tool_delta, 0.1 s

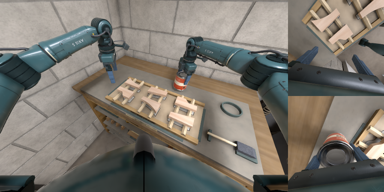R 251 373 519, 0 100 1, 19 1 -98, 85. L -163 294 449, 1 100 0, 11 0 -99, 110. Base. Head 0 46. Camera 484, 0 72 69, 100 0 0

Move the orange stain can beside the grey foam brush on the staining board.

R478524468500500492490 L500500500 B500500500 E501500
